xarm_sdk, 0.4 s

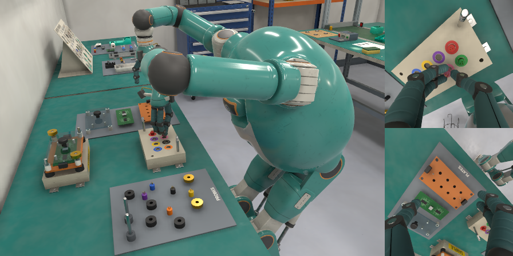R 389 -292 940, 0 0 -100, -71 71 0, 110, tips 0 -64 146, 12 63 147, -12 63 147. L 391 -26 864, 4 5 -100, -64 -77 -6, 3, tips 0 11 146, 12 -9 147, -12 -10 146. Base. Camera 520 891 1347, -21 -86 -46, -96 26 -5
right.set_servo_cartesian([389.4, -292.5, 940.2, -179.9, -0.1, -134.9])
right.set_gripper_position(739)
right.move_thumb(0.0, -64.0, 145.6)
right.move_index(11.5, 62.8, 147.0)
right.move_middle(-11.5, 62.8, 147.0)
left.set_servo_cartesian([390.7, -25.8, 863.7, -176.4, 0.0, -39.7])
left.set_gripper_position(24)
left.move_thumb(0.0, 11.1, 145.6)
left.move_index(11.5, -8.8, 146.5)
left.move_middle(-11.5, -10.3, 146.3)
base.move(0.0, 0.0, 0.0)

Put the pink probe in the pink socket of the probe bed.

right.set_servo_cartesian([389.5, -292.5, 940.1, -179.9, -0.2, -134.9])
right.set_gripper_position(740)
right.move_thumb(0.0, -63.9, 145.8)
right.move_index(11.5, 63.0, 147.0)
right.move_middle(-11.5, 63.0, 147.0)
left.set_servo_cartesian([390.7, -26.0, 854.8, -176.4, 0.0, -39.7])
left.set_gripper_position(0)
left.move_thumb(0.0, 9.1, 144.6)
left.move_index(11.5, -6.9, 145.9)
left.move_middle(-11.5, -6.7, 145.6)
